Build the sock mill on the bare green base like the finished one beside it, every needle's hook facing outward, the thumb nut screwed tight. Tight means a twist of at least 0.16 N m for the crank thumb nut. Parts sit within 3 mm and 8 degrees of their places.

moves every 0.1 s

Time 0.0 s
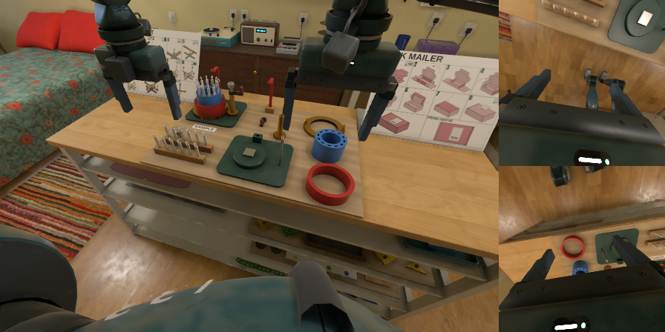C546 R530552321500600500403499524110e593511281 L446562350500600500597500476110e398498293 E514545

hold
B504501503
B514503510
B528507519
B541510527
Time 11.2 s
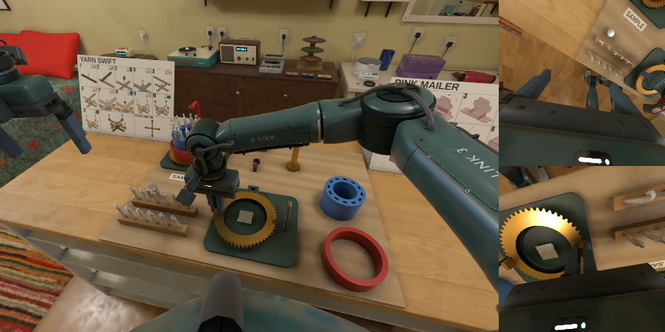C543 R479613329500600499402500520007e551541317 L407563324500600500599500511110e382498254 E494543

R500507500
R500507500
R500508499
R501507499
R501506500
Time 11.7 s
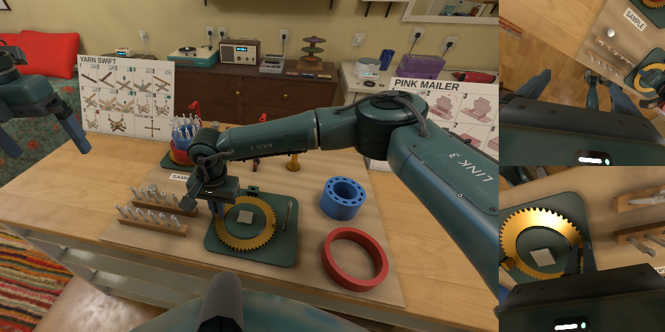C543 R479618329500600500402500520007e550544316 L407563324500600500599500511110e382498254 E494543

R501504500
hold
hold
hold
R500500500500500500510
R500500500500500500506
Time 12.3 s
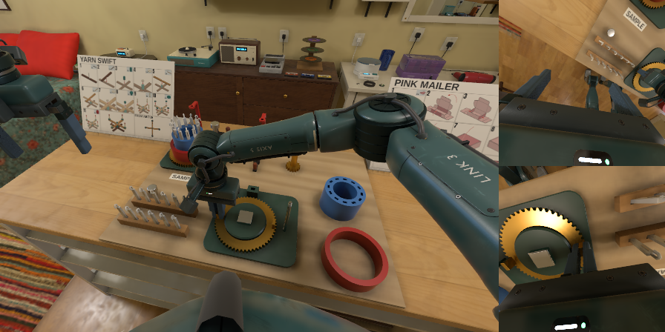C543 R479619329500600499402500521007e550544317 L407563324500600500599500511110e382498254 E494543

hold
hold
hold
hold
R500495500
R500485500
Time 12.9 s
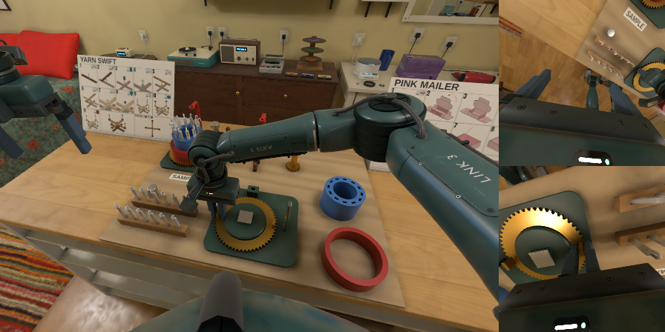C543 R479618329500600499402500520013e550544317 L407563324500600500599500511110e382498254 E494543

R503471503500504500500
R508456507500512500500
R517454516500521500500
R530463528500528500500
R540476537500534500500
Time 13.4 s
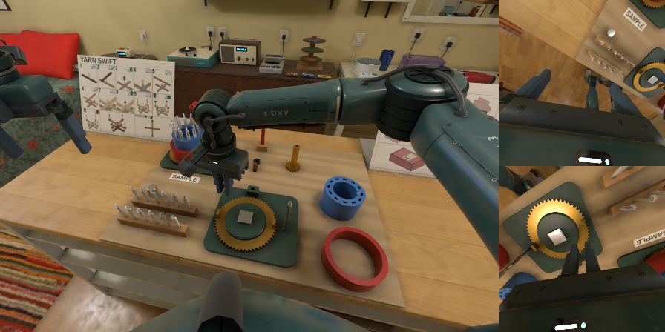C543 R486599336500600500411500546013e558534317 L407563324500600500599500511110e382498254 E494543

R545487542500539499500
R546493543500541499500
R546496543500542499500
R546497542500542500500
R546497542501542500500e515498497
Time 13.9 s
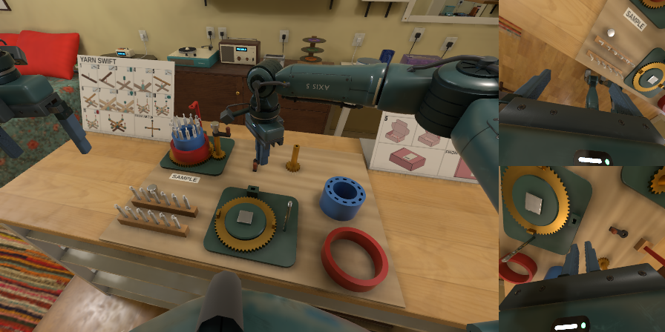C543 R510594358499600499466501594013e571533315 L407563324500600500599500511110e382498254 E494543

R547498542501540499500e509497498
R545499542501536499500
R541503538500530500500
R535506532500524500500
R526510524501516499500
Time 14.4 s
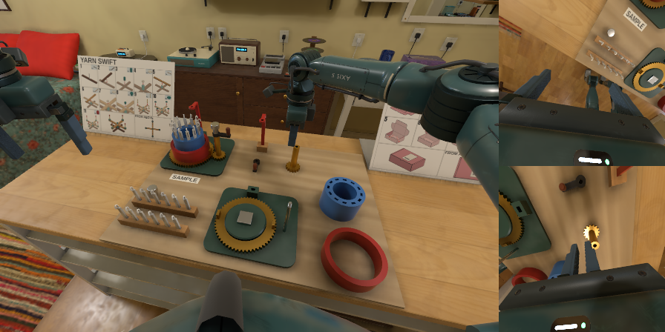C543 R532595378499600499527501596013e572535315 L407563324500600500599500511110e382498254 E494543

R514513514501508499500
R505511506
R501505502500501500500
hold
hold
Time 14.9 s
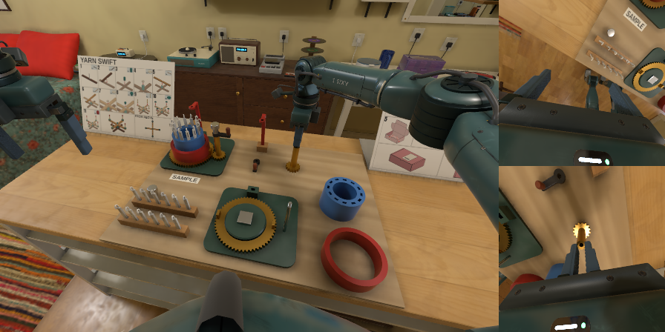C543 R536599382499600499535501594013e570538315 L407563324500600500599500511110e382498254 E494543

R500500500
hold
R500500500
hold
hold
R500500500500500500529
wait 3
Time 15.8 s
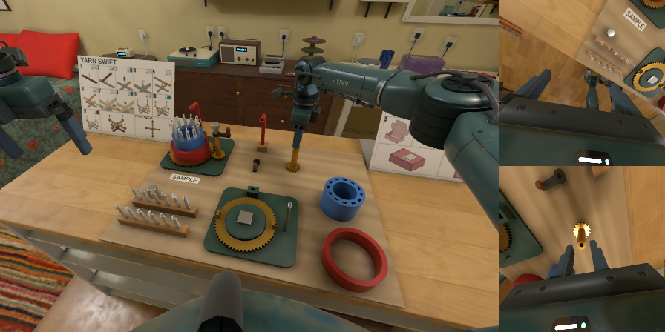C543 R536599382499600500535501594035e570538315 L407563324500600500599500511110e382498254 E494543

hold
hold
R500502500
R500504499
R501510499501500499500
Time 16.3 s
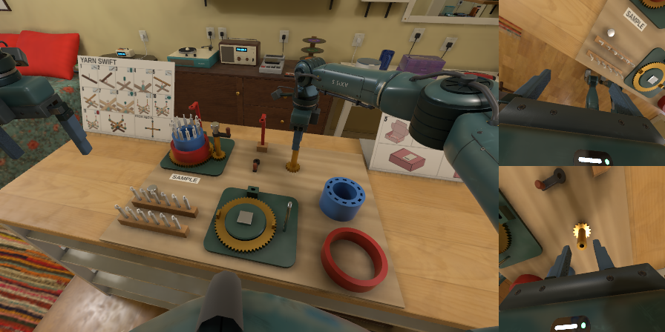C543 R536600382499600499535501594042e570538315 L407563324500600500599500511110e382498254 E494543

R501516499
R500520499500500500500
R500519500
R500516500
R500513500
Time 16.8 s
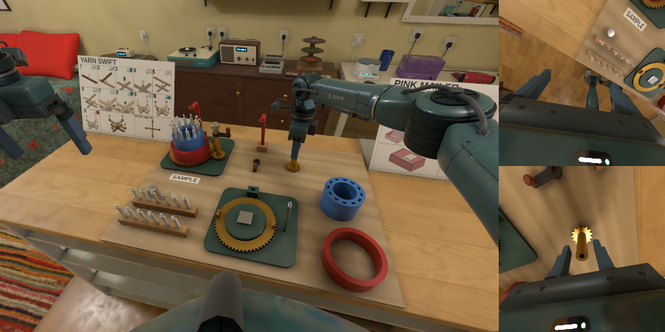C543 R536610382500600500535500594042e570542315 L407563324500600500599500511110e382498254 E494543

R500510500
hold
hold
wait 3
R500500500500500500460
R500500500500500500460
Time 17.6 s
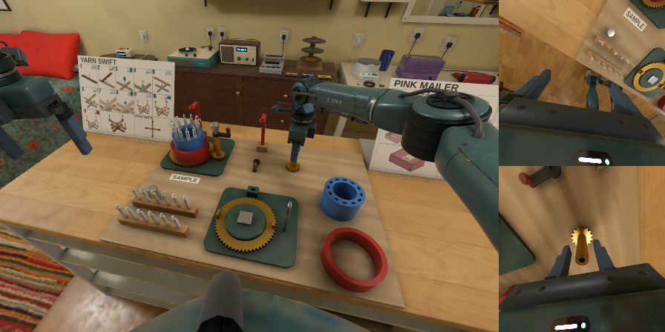C543 R536612382500600500535500594040e570544315 L407563324500600500599500511110e382498254 E494543

R500500500500500500460
hold
hold
hold
R500495499500501500500
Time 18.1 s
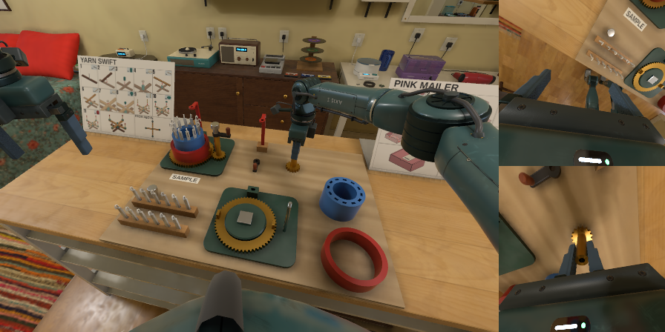C543 R537612382500600500535500594020e570544315 L407563324500600500599500511110e382498254 E494543

R499487497500503500500
R497475490500509500500
R494466477500516500500
R492461464500523500500
R490463455500529500500
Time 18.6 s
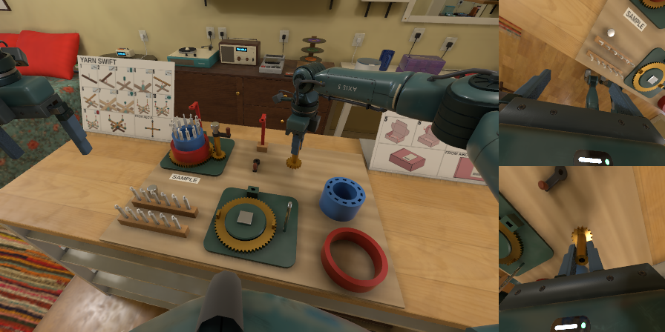C543 R534599373500600500554500584020e579535313 L407563324500600500599500511110e382498254 E494543

R488466450500533500500
R487468447499536500500e523475486
R487469447499537500500e518474486
R487470446499537500500
R486471446499535500500
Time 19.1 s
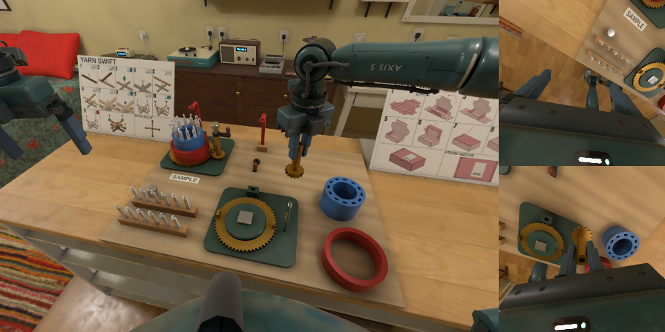C543 R528582345500600500594500535020e591522305 L407563324500600500599500511110e382498254 E494543

R487473449499531500500
R488477453499527500500
R489483458499521500500
R492493467499514500500
R495503480500507500500
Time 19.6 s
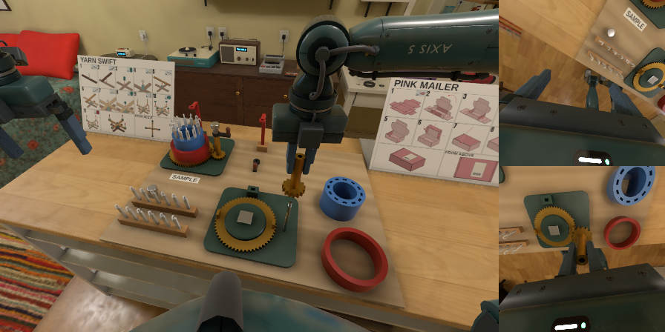C543 R522573322500600499600500493020e594514301 L407563324500600500599500511110e382498254 E494543

R497506491500503500500e499498500
R498504497e499498500
R499500499e500499500
Re500499500
hold
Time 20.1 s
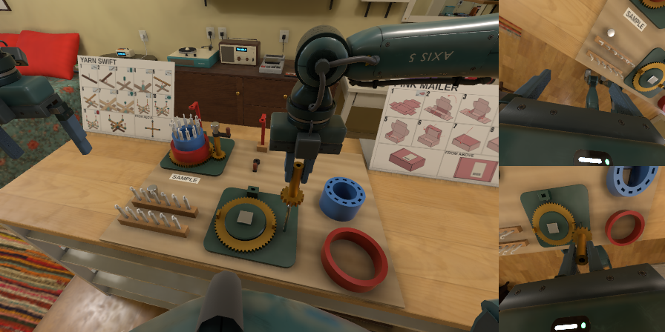C543 R521575320500600499600500490020e594514301 L407563324500600500599500511110e382498254 E494543

hold
hold
hold
R500505499500501501500
R500510498500502501500
R500511499
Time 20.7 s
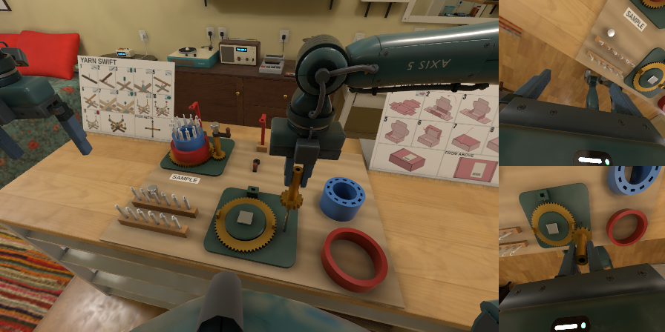C543 R521578320499600499599501489020e594515301 L407563324500600500599500511110e382498254 E494543

R500507500
R499505500
R500504500
R500503500
hold
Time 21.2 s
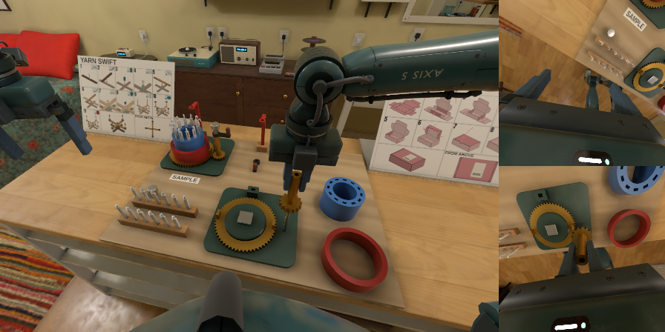C543 R521581320499600499599501488020e594516302 L407563324500600500599500511110e382498254 E494543

hold
hold
R502501499501500502500
R503504499501500504500
R503507499
R501508500
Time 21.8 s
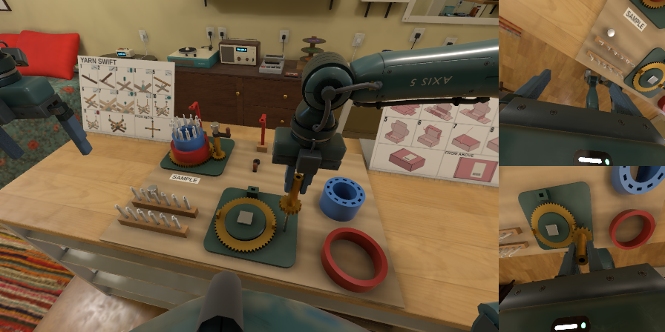C543 R522583320495600500599505489020e597518301 L407563324500600500599500511110e382498254 E494543

R501505500
hold
hold
R500506500499500497500
R498514500499500496500
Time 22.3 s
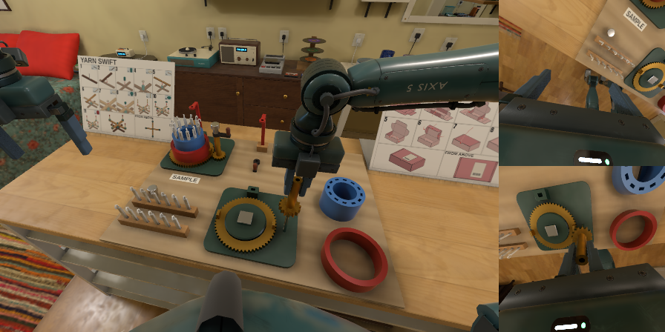C543 R522585320496600500599504489020e596519302 L407563324500600500599500511110e382498254 E494543

R499524500
R499530499500500498500
R500533499e496511506
R500533499500500500500e494513506
R500529499e496513505
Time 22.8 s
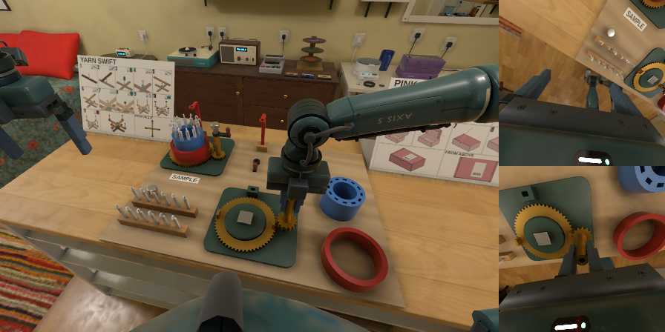C543 R521601320499600500599501488020e592525306 L407563324500600500599500511110e382498254 E494543

R500523499e497511504
R500516499e497508503
R500511499e498506502
R500505499e499503501
Re500501500
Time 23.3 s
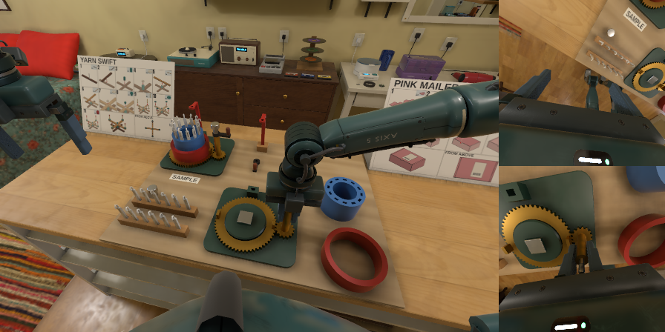C543 R521609320499600500599501488020e591529307 L407563324500600500599500511110e382498254 E494543

hold
hold
R501502499500500500512
hold
R500501500
hold
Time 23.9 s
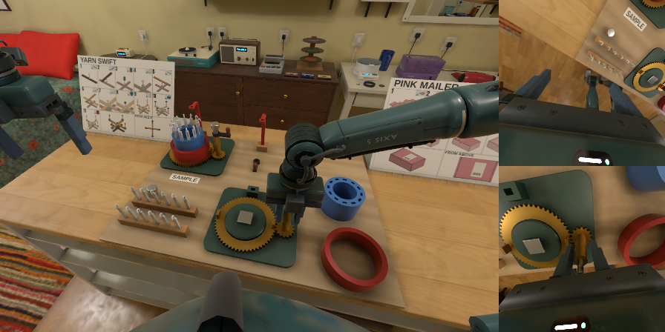C543 R521609320499600500599501488032e591529307 L407563324500600500599500511110e382498254 E494543

hold
hold
R500498500
R500491500
R500481500
R500466500
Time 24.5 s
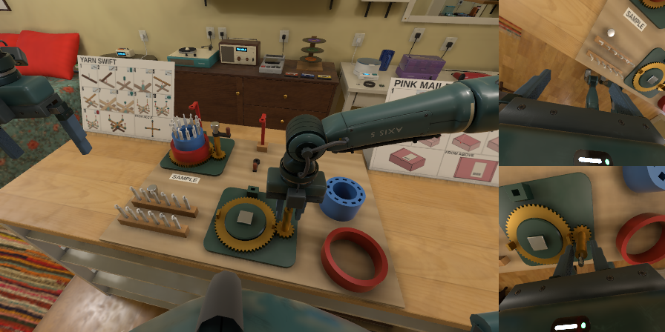C543 R521604320499600500599501488032e592527306 L407563324500600500599500511110e382498254 E494543

R501453500500501500500
R508451498500506500500
R518461495500511500500e519481482
R530489490500517500500
R539517486499522499500
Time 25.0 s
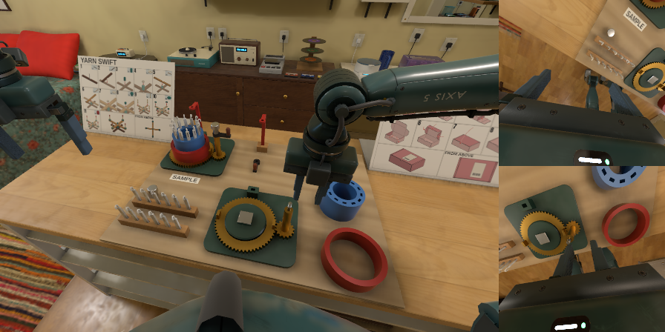C543 R531588317499600500595501470032e601519299 L407563324500600500599500511110e382498254 E494543

R541537486499524499500
R537542487500523500500
R528543489500519500500
R519540493500515499500
R510530497500509499500e503510499
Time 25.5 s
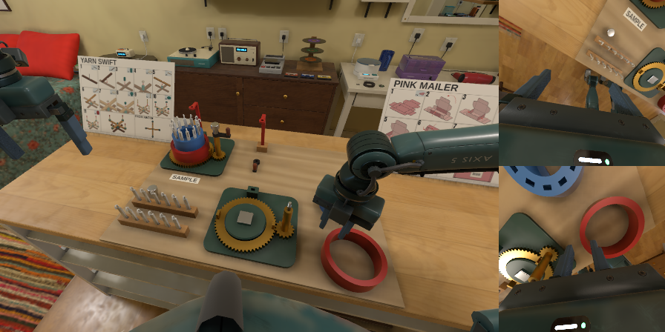C543 R546610311500600500579500438032e614531289 L407563324500600500599500511110e382498254 E494543

R504519499
R500509500
hold
R500500500
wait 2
R499503501
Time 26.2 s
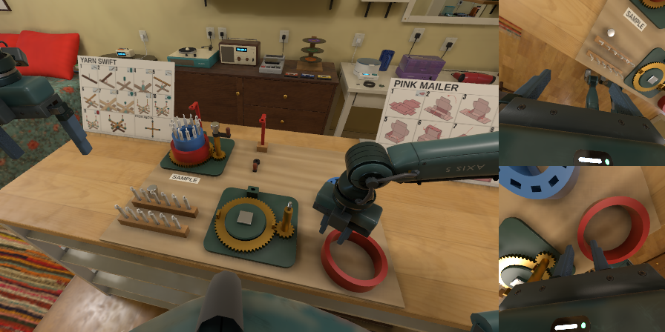C543 R546613311500600500578500438032e613532290 L407563324500600500599500511110e382498254 E494543

R499507501
R500512501
R500515500
R500516500
R500513499
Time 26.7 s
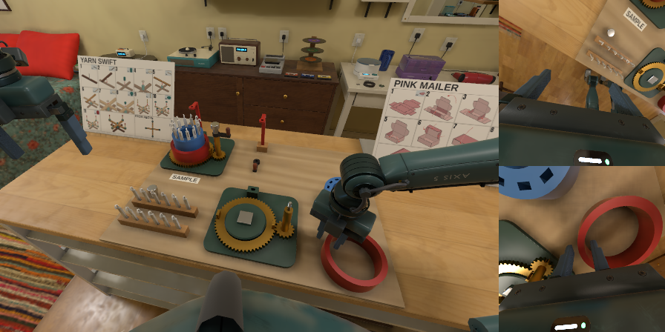C543 R546620312500600500578500438032e612535292 L407563324500600500599500511110e382498254 E494543

R500507500
R500502500
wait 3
R500500500500500500468
hold
hold
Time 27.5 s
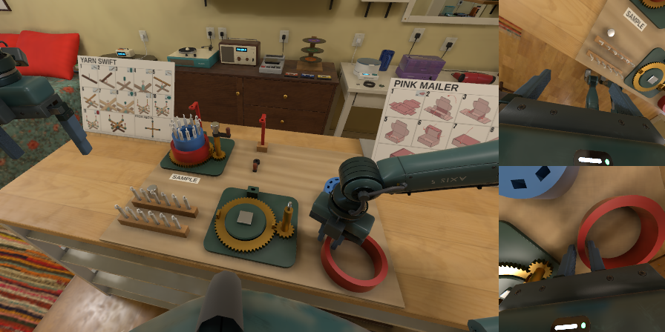C543 R546621312500600500578500438019e612535292 L407563324500600500599500511110e382498254 E494543

hold
hold
hold
R500495500
R500486500
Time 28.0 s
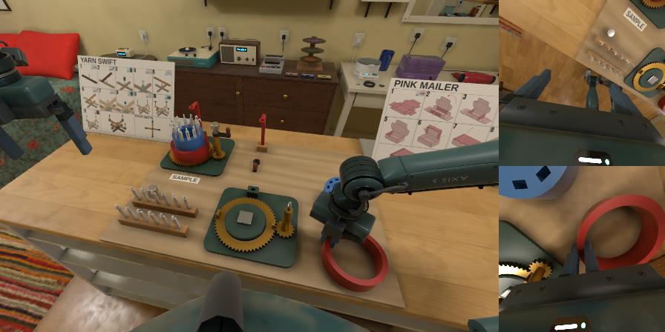C543 R546620311500600500578500438011e612535292 L407563324500600500599500511110e382498254 E494543

R496472501500497500500e501485497
R490457501500491500500
R480449502500485499500
R470450502499481499500
R461454502499478500500
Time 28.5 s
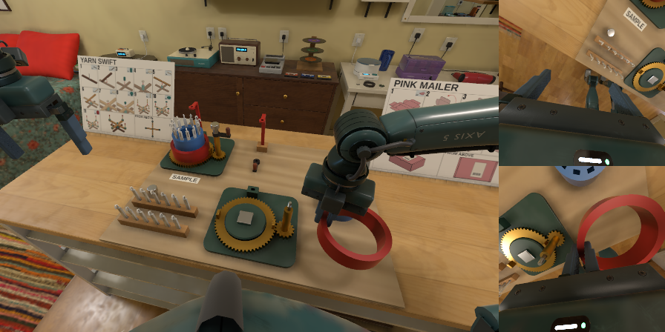C543 R536597312500600500591500457011e608525294 L407563324500600500599500511110e382498254 E494543

R455458502500476500500e464474522
R452461502500474500500e459475522
R451463503500474500500e457478520
R451464503500473501500e456482517
R451464503500473500500e455484514
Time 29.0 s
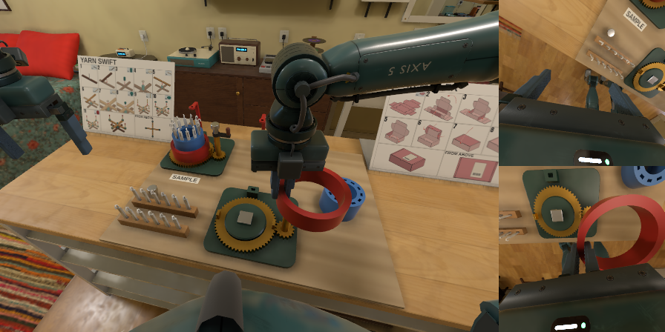C543 R511576313500600500600500504011e587513304 L407563324500600500599500511110e382498254 E494543

R449469503500473500500e451488513
R445478503500473500500e447493513
R450500502500473500500e452504513
R464529501500474500500e463517513
R479550501500476501500e478527512
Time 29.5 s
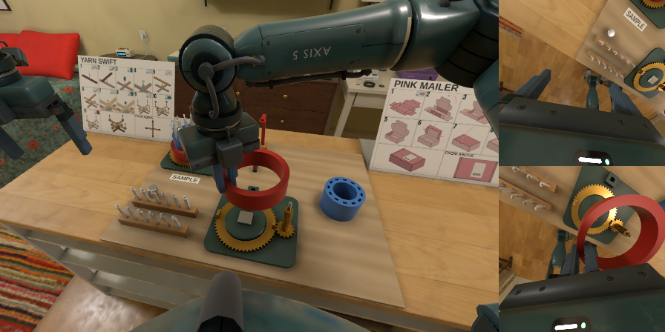C543 R487577314501600499586500551011e563513311 L407563324500600500599500511110e382498254 E494543

R492559500500478501500
R499559500500480500500
R502555499500483500500
R502543500500489500500
R501528500500495500500
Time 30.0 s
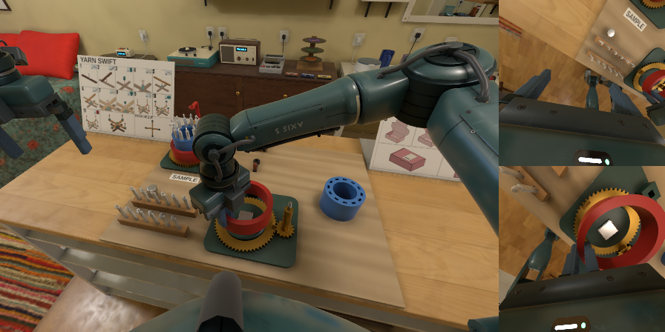C543 R486604314500600499567501574011e558529316 L407563324500600500599500511110e382498254 E494543

R500515500501498500500
hold
hold
R501499500500500499500
hold
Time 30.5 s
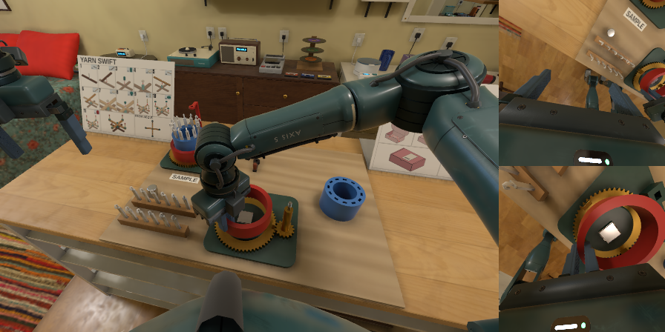C543 R486606314500600499567500575011e558531316 L407563324500600500599500511110e382498254 E494543

hold
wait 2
R500504500501500500500
R501509500502500500500
R501512499
R500512500
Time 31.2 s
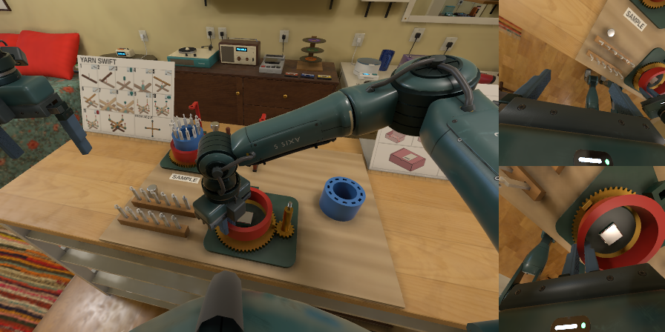C543 R486610314500600500566499575011e558532316 L407563324500600500599500511110e382498254 E494543

R500511500
R500510500
R500507500
R500506500
hold
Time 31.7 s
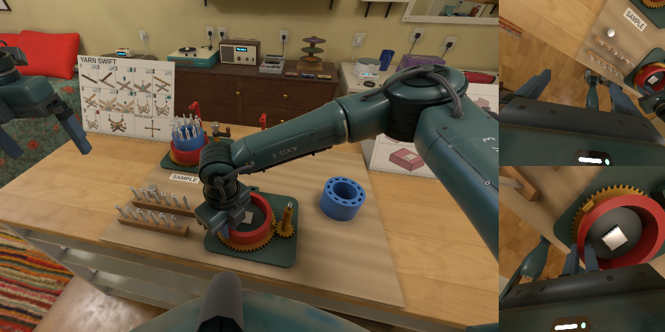C543 R486614314500600500567499575011e557535317 L407563324500600500599500511110e382498254 E494543

hold
R500502500500500500540
R500501500500500500540
R500501500500500500540
R500500500500500500540
